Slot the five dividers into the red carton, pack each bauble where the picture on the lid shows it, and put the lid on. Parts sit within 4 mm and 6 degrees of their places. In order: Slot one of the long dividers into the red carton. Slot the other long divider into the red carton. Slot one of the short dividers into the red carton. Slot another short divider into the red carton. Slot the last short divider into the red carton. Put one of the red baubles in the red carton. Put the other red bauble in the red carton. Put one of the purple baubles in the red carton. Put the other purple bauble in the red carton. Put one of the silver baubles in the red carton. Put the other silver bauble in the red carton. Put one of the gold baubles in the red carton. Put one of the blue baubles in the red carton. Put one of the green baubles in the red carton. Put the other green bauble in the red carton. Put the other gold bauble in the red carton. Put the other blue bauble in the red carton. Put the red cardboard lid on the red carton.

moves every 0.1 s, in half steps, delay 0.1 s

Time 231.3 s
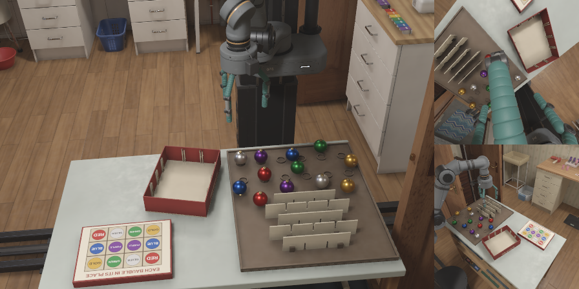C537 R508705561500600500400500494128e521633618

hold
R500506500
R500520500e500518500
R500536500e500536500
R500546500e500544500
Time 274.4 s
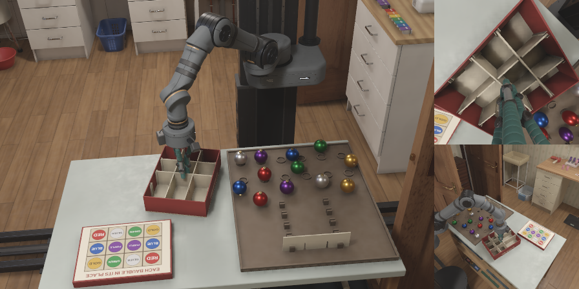C537 R461775574500600499519501598009e491665609

hold
hold
hold
R500492500
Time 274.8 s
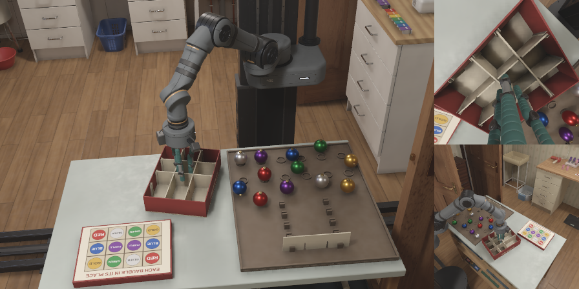C537 R461775574500600499519501598031e491665609

R501470498
R510452490
R534448475497496500500
R558458456494494501500
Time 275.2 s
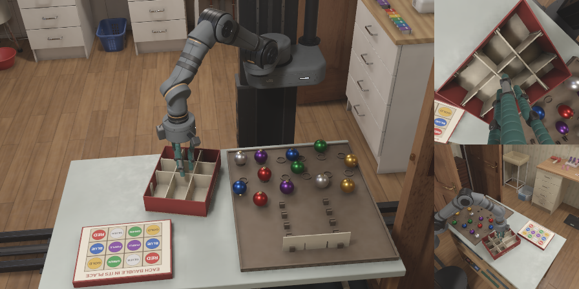C537 R462768572500600499519501598031e493662610

R575472444494494501500
R583482440494496501500
R586490437493494500500
R586494437493494500500
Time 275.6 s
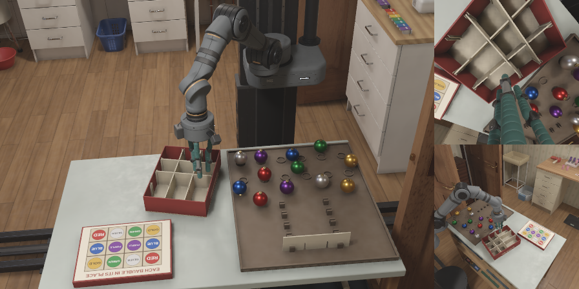C537 R478762560500600494515506599031e504658607

R584498436493494500500
R584500436493494500500
R586502437493494500500
R584502439492494501500
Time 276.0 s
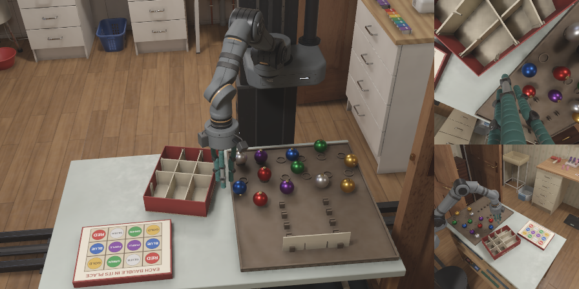C537 R496762546500599489510511599031e516659602

R584502436490494500500
R586502437490494500500
R583502437492494501500
R584502436492494501500
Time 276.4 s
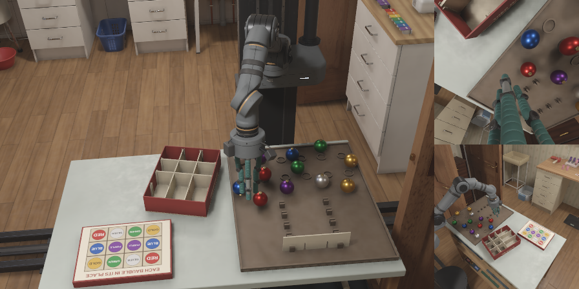C537 R515762533500599483506517598031e527662596

R586502437493494500500
R586502437491494498500
R584502439490494500500
R583502437492494501500
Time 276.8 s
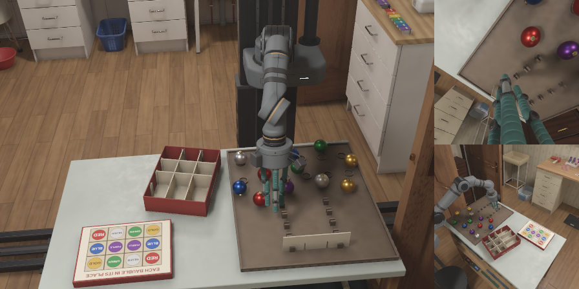C537 R533763519501598478502522598031e538668590

R583502437492494501500
R576502443492494501500
R566502450493496500500
R557500455493496500500
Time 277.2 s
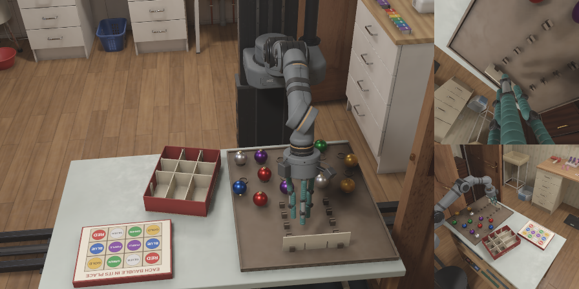C537 R550763507501596474497526596031e548678584

R546500462493496500500
R533500473
R517500485
hold
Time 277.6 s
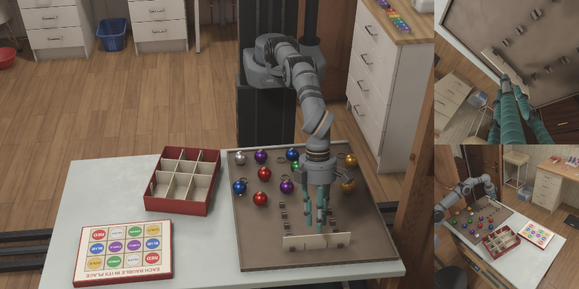C537 R559763500502596471496530595031e554689581

R498500499
hold
hold
R500524500500498500500
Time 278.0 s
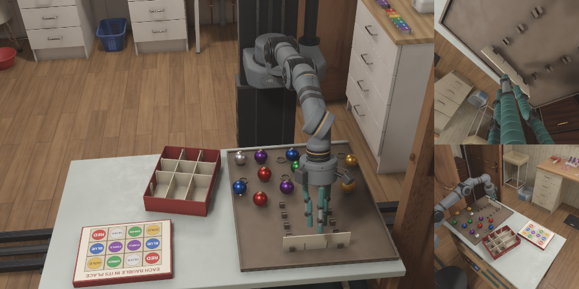C537 R559763500502595470496530595031e554690580

R499546502
R499550502
R500536500
R501518498
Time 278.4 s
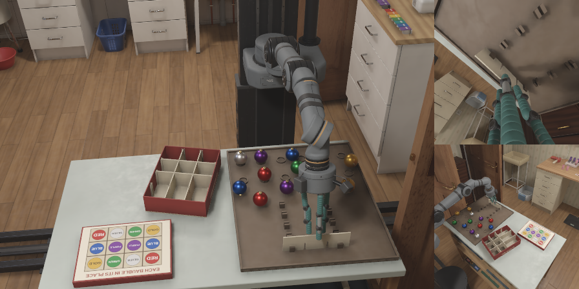C537 R559772500502595470495530595031e554692580

R500506500
hold
hold
R500500500500500500477
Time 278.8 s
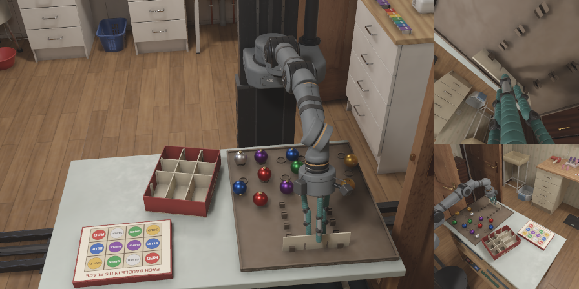C537 R559773500502595470495530595031e554692580

hold
hold
hold
hold
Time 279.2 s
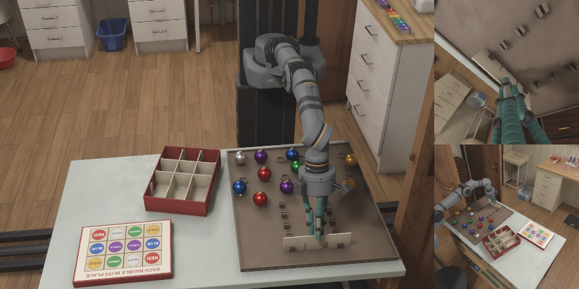C537 R558773500502595470495530595012e554692580

hold
hold
hold
R501498496
R501484496
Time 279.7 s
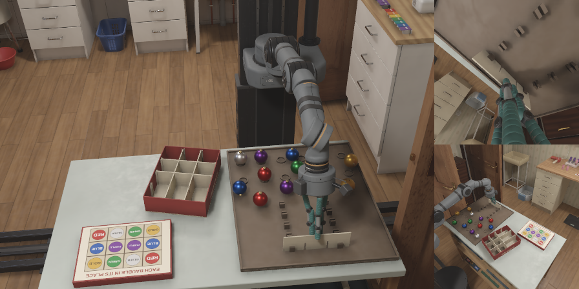C537 R558773500502596471495529595010e554692580

R501468496
R501444496
R495428496
R473424509500502500500
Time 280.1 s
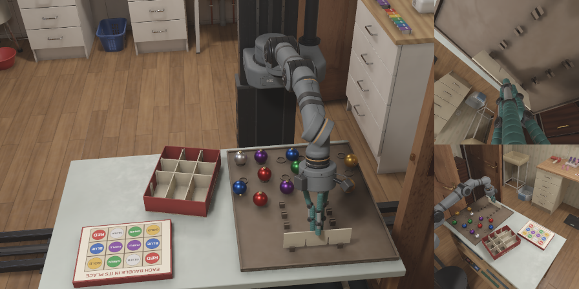C537 R559767500502596471495529596008e554690580

R447432527503504500500
R423446542506506499500
R410462552507506500500
R405476556510506500500
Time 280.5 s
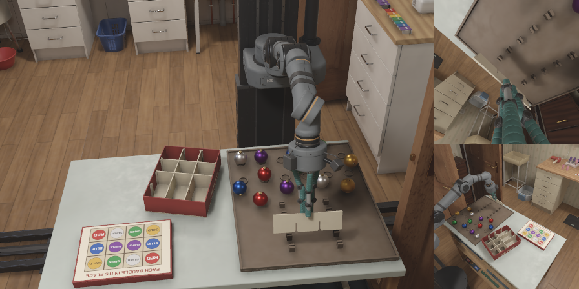C537 R549753505501596472497528596008e548677585

R406484554512506501500
R403494555512508501500
R403500555510508500500
R402502556509508502500
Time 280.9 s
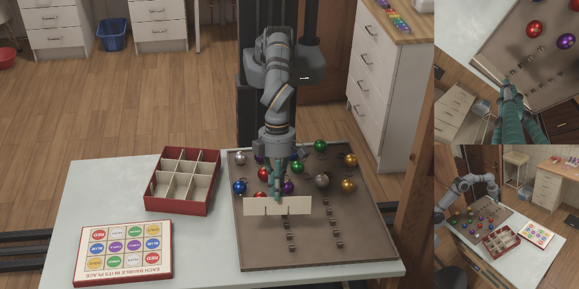C537 R528749517500598479502521598008e537667590

R402502556509506502500
R403504555510506500500
R403504555510506500500
R402502556509508502500
